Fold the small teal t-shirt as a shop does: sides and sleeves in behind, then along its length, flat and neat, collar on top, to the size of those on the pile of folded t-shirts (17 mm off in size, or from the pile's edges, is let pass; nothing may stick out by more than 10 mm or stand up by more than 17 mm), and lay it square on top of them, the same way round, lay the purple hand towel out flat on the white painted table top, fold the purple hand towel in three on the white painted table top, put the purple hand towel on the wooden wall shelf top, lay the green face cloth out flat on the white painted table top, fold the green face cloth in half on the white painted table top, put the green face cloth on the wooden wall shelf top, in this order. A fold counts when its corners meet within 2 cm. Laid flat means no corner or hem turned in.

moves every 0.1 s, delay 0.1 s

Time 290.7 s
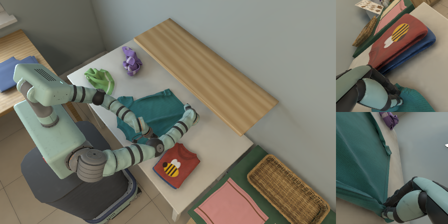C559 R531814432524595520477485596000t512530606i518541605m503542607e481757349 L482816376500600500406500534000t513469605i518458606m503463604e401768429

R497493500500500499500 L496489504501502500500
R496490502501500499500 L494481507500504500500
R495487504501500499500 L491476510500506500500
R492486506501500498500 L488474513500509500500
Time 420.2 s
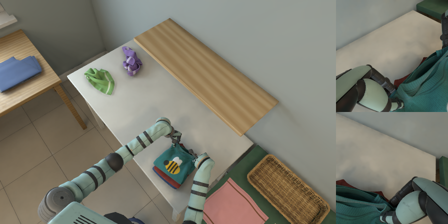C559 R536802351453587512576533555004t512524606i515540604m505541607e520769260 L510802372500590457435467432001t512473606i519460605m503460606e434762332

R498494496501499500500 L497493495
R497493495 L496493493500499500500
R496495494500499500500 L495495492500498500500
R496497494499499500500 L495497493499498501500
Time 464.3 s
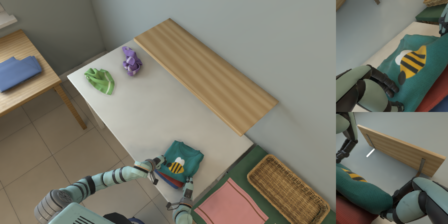C559 R524803325514567573531427561000t513529605i519540605m506539606e518794205 L490803343514599502439510421018t510478605i518448606m503447606e401789314

R495499498500502500500 L497499501500502500500t501499499
R494499497500502500500 L496498501500502500500
R494499497500502500500 L496498500500502500500t502498500
R495500497500502500500 L497499500500502500500t502499500i500502499
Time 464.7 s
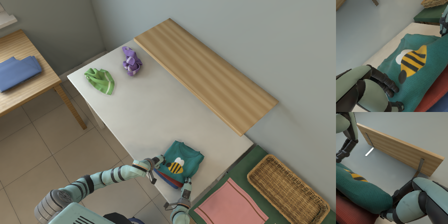C559 R522804324516567573533427560000t513529605i519540605m506538606e514795204 L489803344514599502437510423017t511476604i518448606m503447605e399789315

R495500497 L497499500t502495499i500505499m500502500
R496499498500501500500 L497499500500501500500t502491498i499508498m500503499
R498499499 Lt501490497i499507498m500503499
R499499499 Lt501493498m500503499
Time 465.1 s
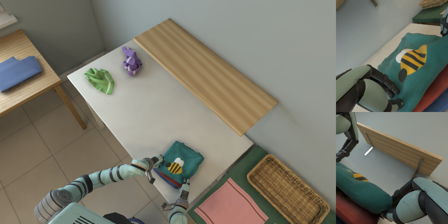C559 R521804323517567573534427559000t513529605i519540605m506538606e512796204 L488804344514599501435510424005t513469603i517455604m503449604e397788315

Lt500499500i500501500m500501500
Lt500503502i501498501
Lt499504502
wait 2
L500500499m500500501
R499499498 L500501499t500502501i500499501
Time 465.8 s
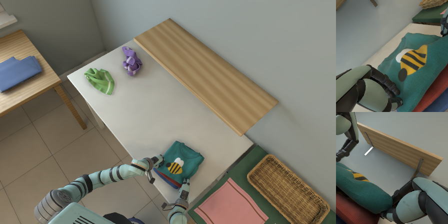C559 R521804323517567573534427559000t513529605i519540605m506538606e512796204 L488804344514599501435510424005t513470604i518454604m503450605e398789315

R499499496
R499498496500501500500 L499500499
R499498495500502500500 Lt500501500i500501500m500501500
R499499494500502500500 L499500500
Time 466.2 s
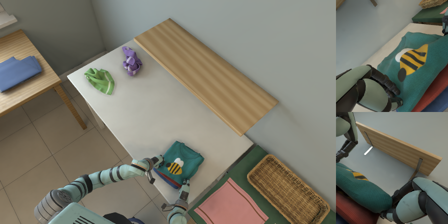C559 R521804322518567572535427559000t513529605i519540605m506539606e511796203 L488804344514599501435510424005t513470604i518454605m503451605e397789315

R499499494500502500500
R499499495500503500500 L499499500
R499499495
R499499496
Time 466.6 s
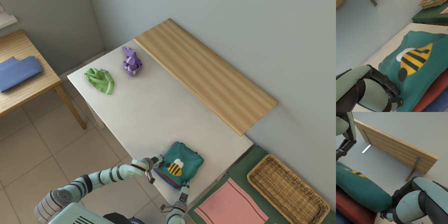C559 R521804320520567572537427558000t513529605i519540605m506538606e508797201 L488804344514599501435510424005t513470604i518455605m503451605e397789315

R499498498
hold
L499499500
hold
hold
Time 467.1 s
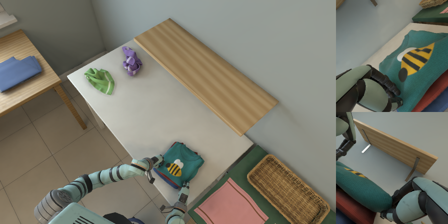C559 R521804319520567572537427558000t513529605i519540605m506538606e508797201 L488804344514599501435510424005t513470604i518455605m503451605e397788315

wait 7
R500498499t501516494i498492497m498496497 L499497499
R501497500t500502498i499507501m498509500 L499495499
R501496501t500485500i499524502m498527501 L500494499
Rt500479500i499529501m500527501 L500493499
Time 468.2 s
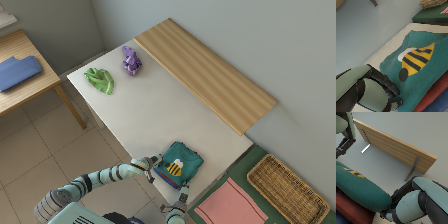C559 R521803320520567572537427558006t513528604i519547607m503547606e509796201 L488803344514599501435510424005t513471604i518455605m503451605e397788315

R500497500t500479500m500519499 L500493499e500497504
R501496501t500488499i499513497m500512498 L499493499e500497504
Ri499505499 L499493499
R501497500m500504500 L500494500
